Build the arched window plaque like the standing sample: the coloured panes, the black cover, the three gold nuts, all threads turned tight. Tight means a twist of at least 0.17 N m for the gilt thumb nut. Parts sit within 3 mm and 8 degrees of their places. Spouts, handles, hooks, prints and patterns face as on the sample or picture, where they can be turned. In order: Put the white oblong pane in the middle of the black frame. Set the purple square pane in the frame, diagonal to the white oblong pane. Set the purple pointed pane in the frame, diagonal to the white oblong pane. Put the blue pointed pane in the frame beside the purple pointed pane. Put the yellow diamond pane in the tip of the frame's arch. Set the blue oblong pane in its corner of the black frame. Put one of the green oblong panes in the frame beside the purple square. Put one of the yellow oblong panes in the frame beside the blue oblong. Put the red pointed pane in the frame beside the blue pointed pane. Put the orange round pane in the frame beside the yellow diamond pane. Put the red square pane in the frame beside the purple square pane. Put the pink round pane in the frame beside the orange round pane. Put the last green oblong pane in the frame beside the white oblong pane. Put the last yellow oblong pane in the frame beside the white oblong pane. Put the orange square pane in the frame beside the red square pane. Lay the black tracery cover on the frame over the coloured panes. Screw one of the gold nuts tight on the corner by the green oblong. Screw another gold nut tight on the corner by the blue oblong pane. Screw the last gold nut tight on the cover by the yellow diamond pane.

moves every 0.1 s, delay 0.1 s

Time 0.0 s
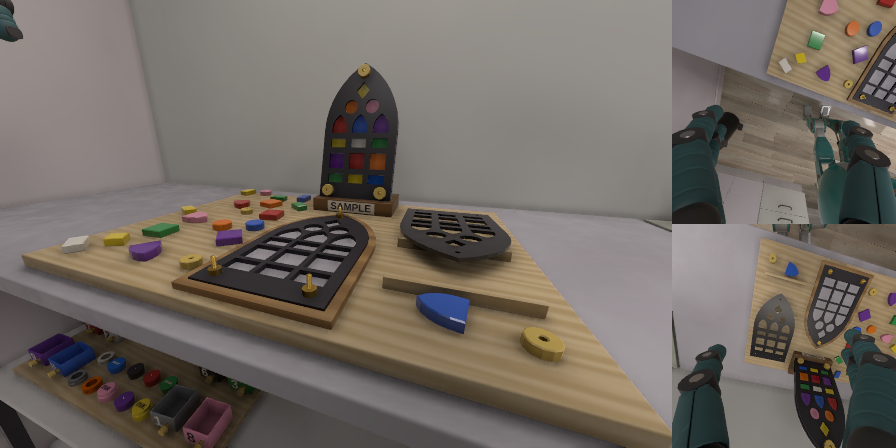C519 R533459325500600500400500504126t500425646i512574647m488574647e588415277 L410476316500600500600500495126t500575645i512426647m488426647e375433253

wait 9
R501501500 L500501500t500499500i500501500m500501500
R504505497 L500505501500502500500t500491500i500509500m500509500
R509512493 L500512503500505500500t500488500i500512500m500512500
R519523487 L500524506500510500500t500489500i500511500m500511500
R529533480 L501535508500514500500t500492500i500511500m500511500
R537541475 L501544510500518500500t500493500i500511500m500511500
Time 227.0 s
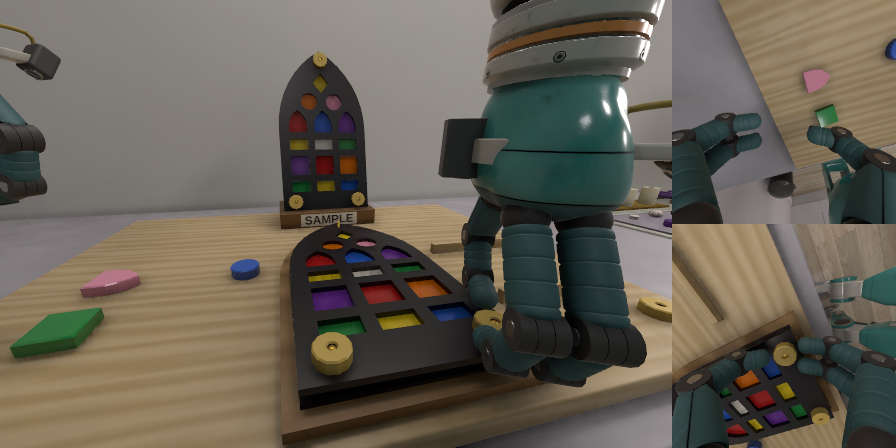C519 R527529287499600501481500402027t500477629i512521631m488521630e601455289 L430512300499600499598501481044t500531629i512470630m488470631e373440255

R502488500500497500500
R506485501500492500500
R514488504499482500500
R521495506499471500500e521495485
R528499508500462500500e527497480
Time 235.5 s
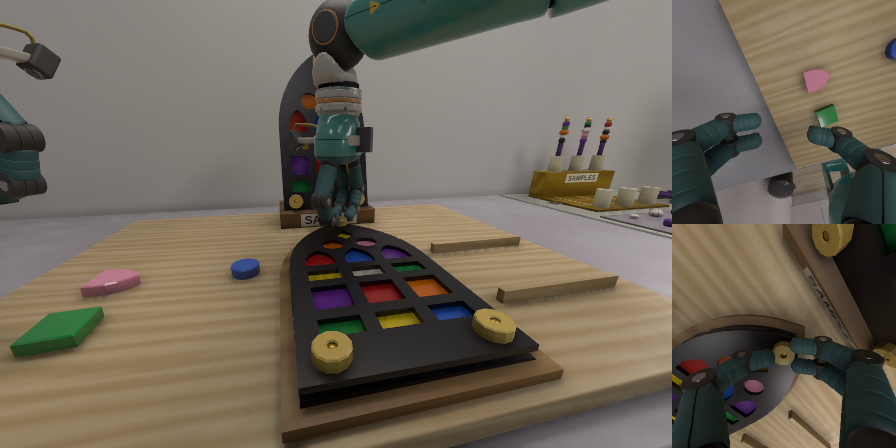C519 R501529341500600500556500583015t500482629i512514631m488514631e564463301 L430512300499600499598501481044t500531629i512470630m488470631e373440255

R500502500500557500500
R500502499500557500500
R500502499500557500500
R500502500500557500500
R500502500500557500500
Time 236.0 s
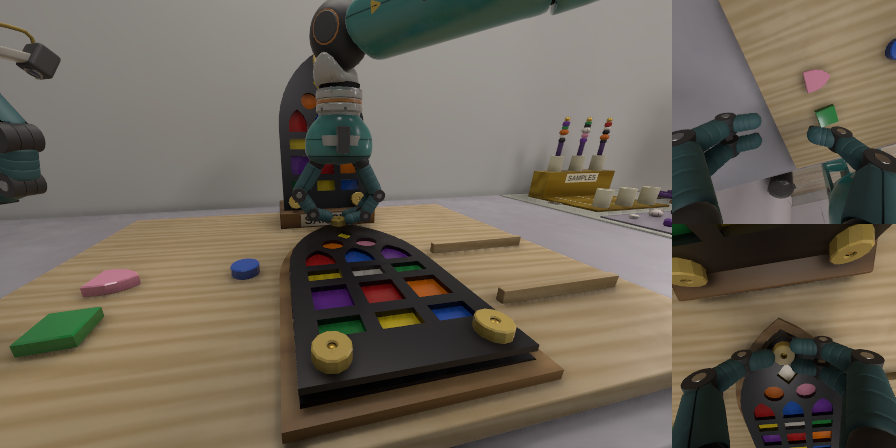C519 R501529341499600500600501493015t500482629i512514631m488514631e564462301 L430512300499600499598501481044t500531629i512470630m488470631e373440255

R500502500500557500500
R499502500500556500500e498495500
R499502500500556500500
R500502500499557500500
R500502500499557500500
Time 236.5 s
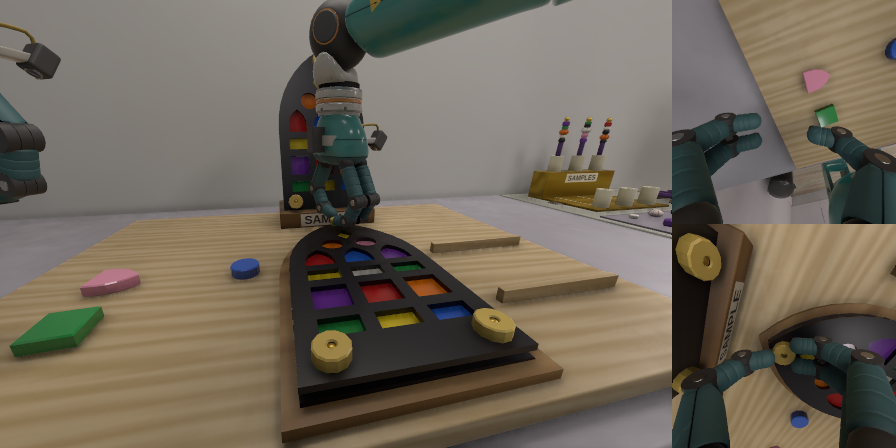C519 R501529341499600500545501411015t500482629i512514631m488514631e564460301 L430512300499600499598501481044t500531629i512470630m488470631e373440255

R500502500500557499500
R500502500500557499500
R500502500500557500500
R500502500500557500500
R500502500500557500500
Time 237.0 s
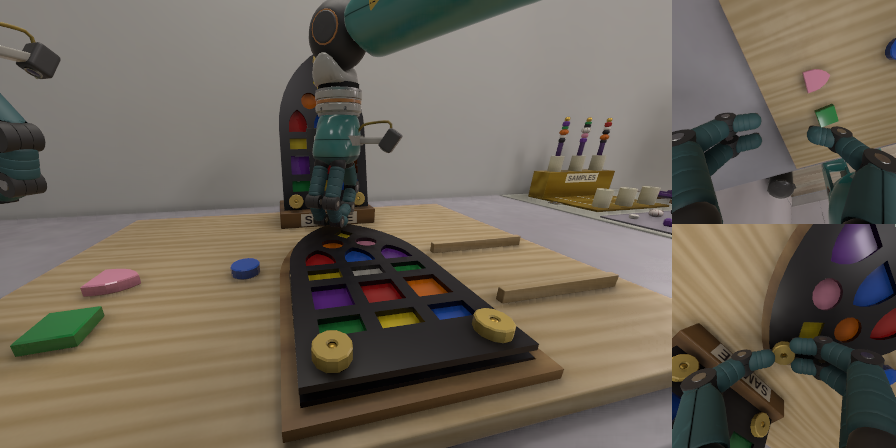C519 R501529341499600500444500417015t500482629i512514631m488514631e563458301 L430512300499600499598501481044t500531629i512470630m488470631e373440255

R500502500500557500500
R500502501500557500500e498493499
R500502501500557500500
R500502501500553500500
R501502500500533500500
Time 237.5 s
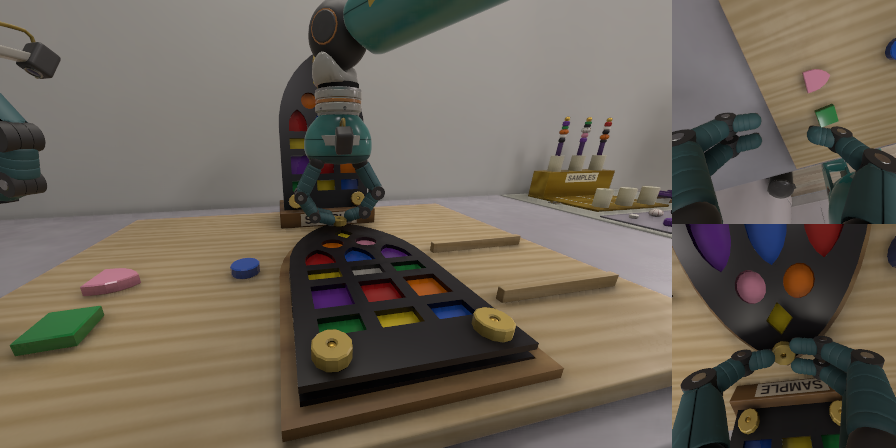C519 R501529341500600500400500506015t500482629i512514631m488514631e562455300 L430511300499600499598501481044t500531629i512470630m488470631e373440255

R501502500500513500500
hold
Rt500505499i500493495
Rt500504499i500495496m500495498
R500502500499498500500t500501500i500498499m500498499
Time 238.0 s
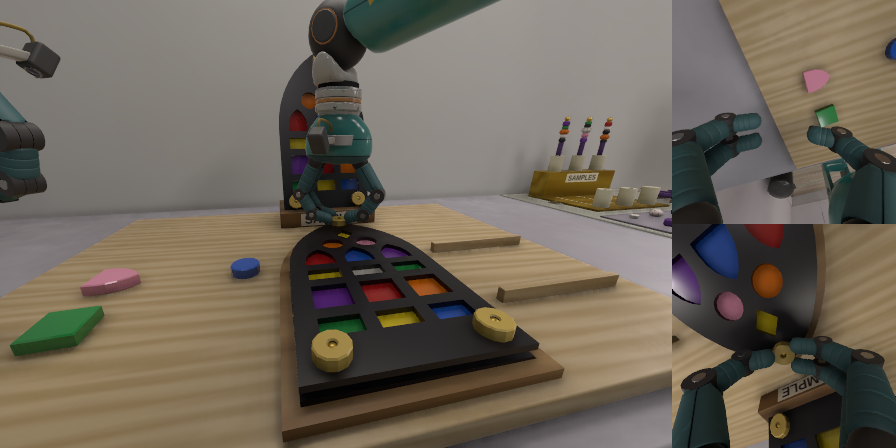C519 R501529341500600500403500525015t500482629i512514631m488514631e562455300 L430511300499600499598501481044t500531629i512470630m488470631e373440255

R500502500499496500500t500499500i500501500m500501500
R501502500500492500500t500498500i500502500m500502500
R501501500500487500500t500496500i500504500m500504500
R500501500500476500500i500504500m500504500
R500500500500465500500t500498500
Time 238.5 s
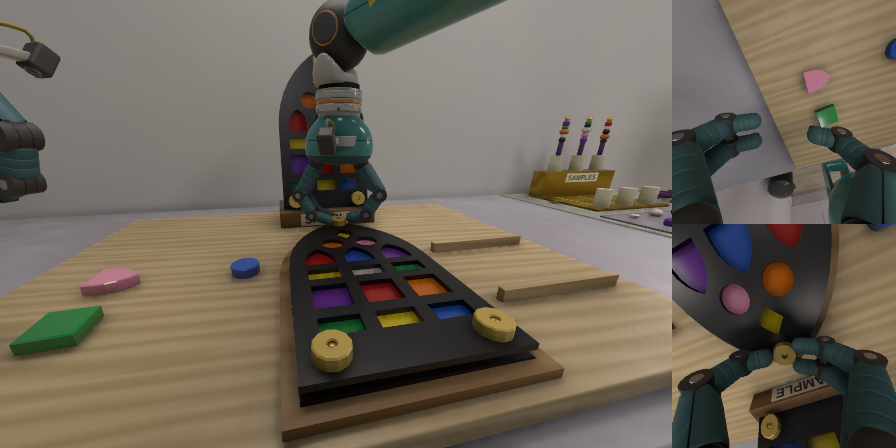C519 R501529341500600500400500503021t500479629i512517631m488517631e562456300 L430511300499600499598501481044t500531629i512470630m488470631e373440255

R500500500500454500500i500503500m500502500
R500500500500448500500t500501500
R500500500500445500500
R500500500500444500500
R500500500500444500500
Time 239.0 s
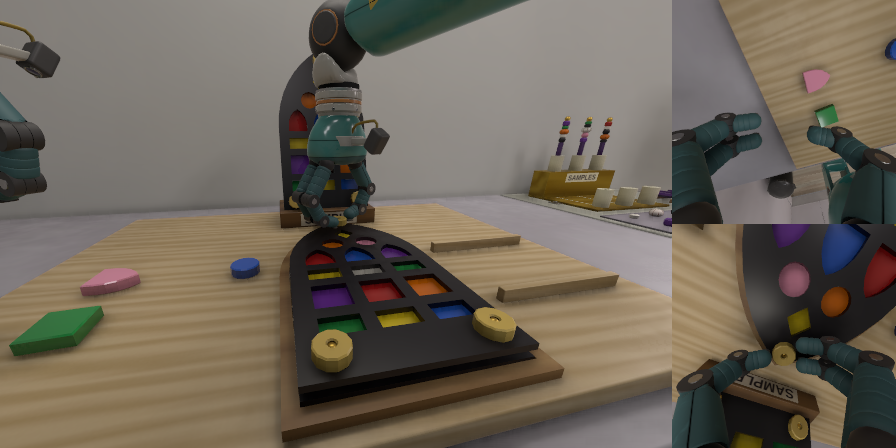C519 R501529341500600500440500420023t500479629i512520631m488519631e563458301 L430511300499600499598501481044t500531629i512470630m488470631e373440255

R499500500500445500500
R500501500500445500500
R500501500500444500500
R500500500500444500500
R500500500500444500500
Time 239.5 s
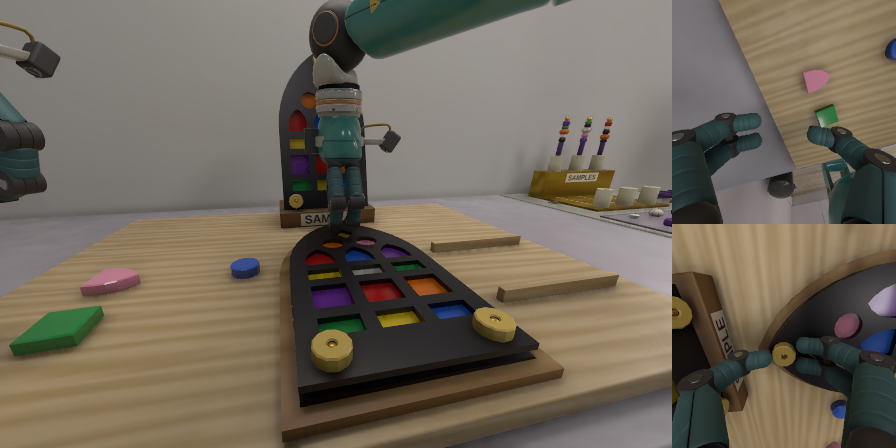C519 R501529341499600500538500408023t500479629i512520631m488519631e564461301 L430511300499600499598501481044t500531629i512470630m488470631e373440255

R500500500500444500500
R500500500500444500500
R500500500500445500500
R500500500500445500500e499500500
R500500500500444500500
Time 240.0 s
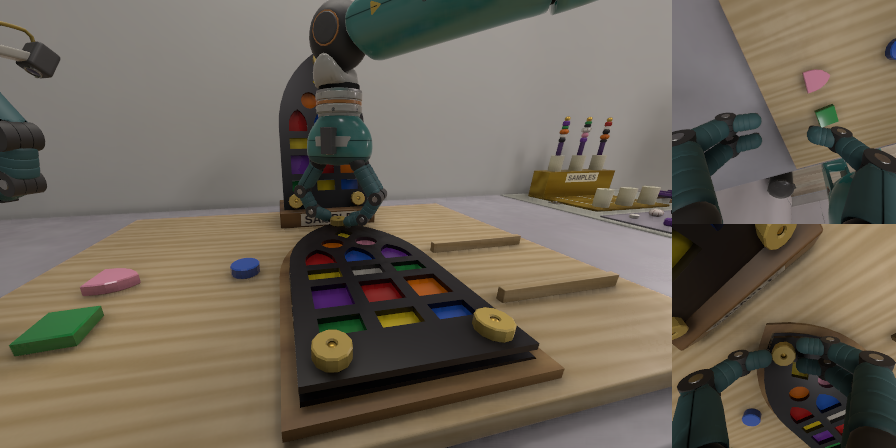C519 R501529341499600500599501486023t500479629i512520631m488519631e564462301 L430512300499600499598501481044t500531629i512470630m488470631e373440255

R500500500500444500500
R500501500500445500500
R500500500500445500500
R500500500500444500500
R500500500500444500500
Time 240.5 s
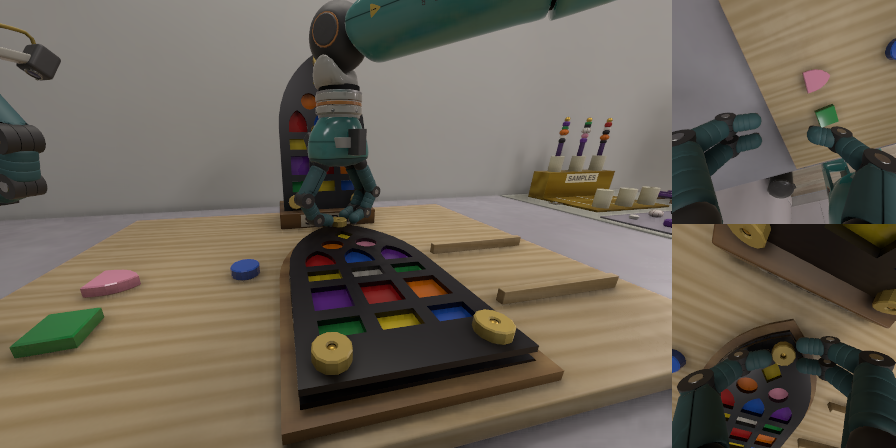C519 R501530341499600500562500578023t500479629i512520631m488519631e564464301 L430512300499600499598501481044t500531629i512470630m488470631e373440255

R500500500500444500500
R500501500500444500500
R500500500500445500500
R500500500500444500500
R500500500500444500500
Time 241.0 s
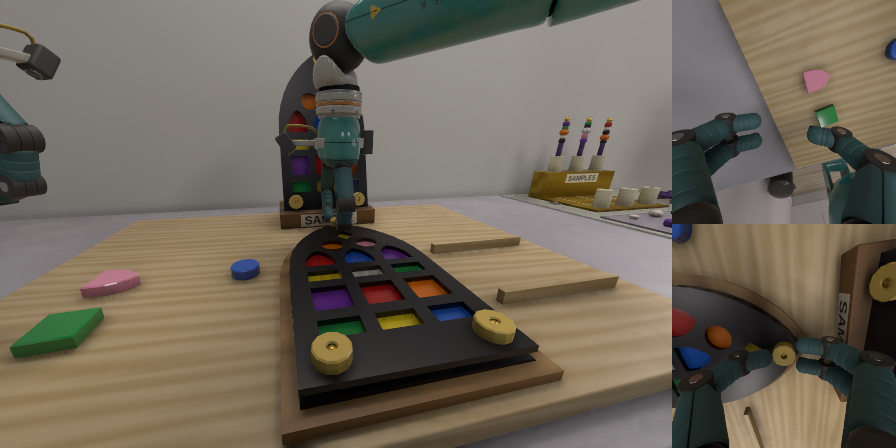C519 R501530341499600500454499589023t500479629i512520631m488519631e564465301 L430512300499600499598501481044t500531629i512470630m488470631e373440255

R500500500500448500500
R500500500500468500500
R500500500500488500500
hold
hold
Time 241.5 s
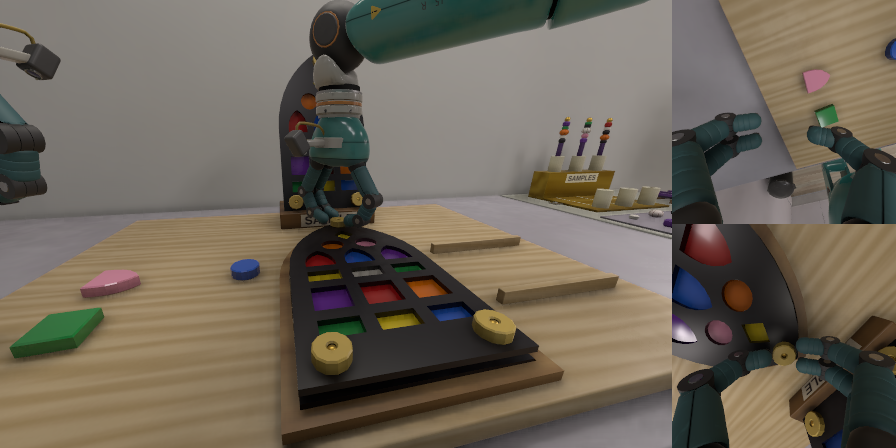C519 R501530341499600500423499564023t500479629i512520631m488519631e564465301 L430512300499600499598501481044t500531629i512470630m488470631e373440255

R499501500500502500500t500504501i500496500m500496500
R499501500500504500500t500505501i500495500m500495500
R499501499500508500500t500500501i500495500m500495500
R500501500500514500500t500498500i500495500m500499500
R500501500499524500500t500500499i500499499m500499499
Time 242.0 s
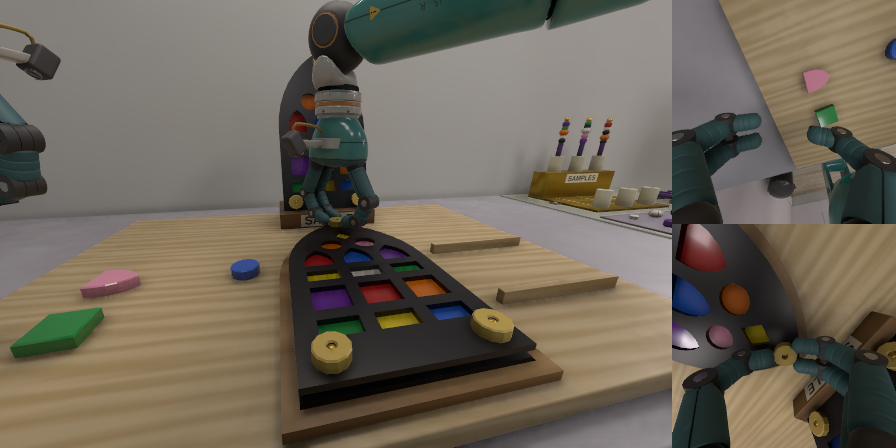C519 R500530341499600500435499576018t500480630i512515631m488516631e564465301 L430512300499600499598501481044t500531629i512470630m488470631e373440255

R500501500499535500500t500504497i500498498m500497498
R500500500500546500500t500505497i500498498m500496498e500495500
R500500500500553499500t500503499m500497499
R501499500500555499500t500503499m500497499
R501499500500555500500t500504499i500497499m500496499
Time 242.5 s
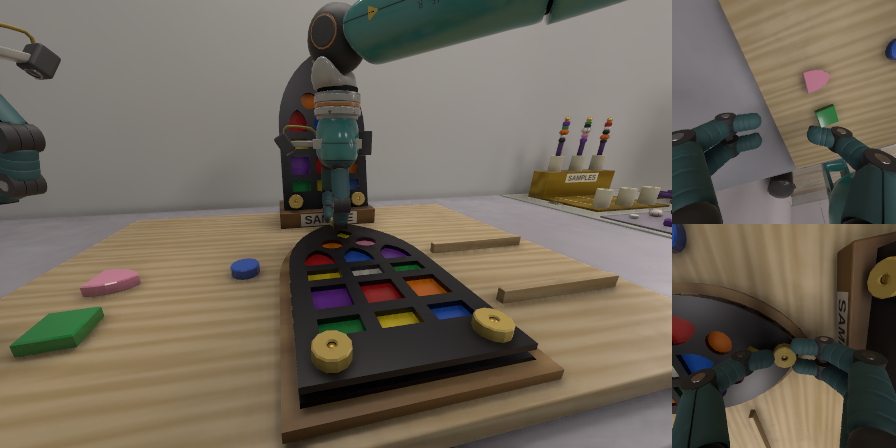C519 R500530341500600499520501598016t500482629i512515630m488515630e563464301 L430512300499600499598501481044t500531629i512470630m488470631e373440255

R500499500501556500500t500505498m500496498
R500499500500556500500i500496498m500495497
R500499500500556500500
R500499500500556500500t500506498i500494498m500493497
R500499499500556500500
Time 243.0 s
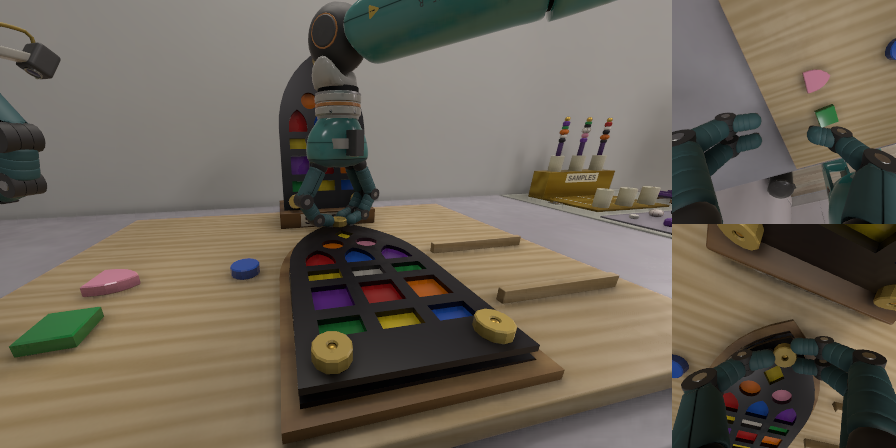C519 R500530341499600500595501532015t500483629i512514630m488515631e564463301 L430512300499600499598501481044t500531629i512470630m488470631e373440255

R500499499500556500500
R500500499500556500500
R500500499500555500500
R500500499500555500500e499494500
R500500500500556499500
